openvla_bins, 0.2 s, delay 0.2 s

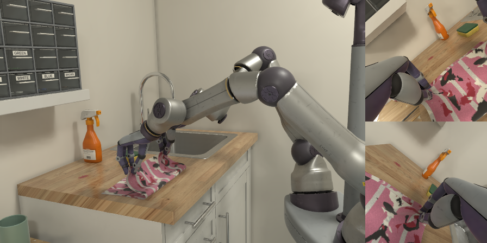R -70 109 1259, -11 94 32, -85 -26 46, 0, tips 16 43 137, 23 55 138, 5 53 138, -12 53 134. L -156 149 1058, -12 95 28, 84 24 -48, 0, tips 15 -46 137, 23 -57 138, 6 -57 139, -12 -53 134. Camera 411, -4 -98 -18

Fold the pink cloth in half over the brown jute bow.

112 142 138 126 123 128 0 128 128 128 128 128 128 128 128 128 128 128 128 113 141 138 129 123 129 0 128 128 128 128 128 128 128 128 128 128 128 128
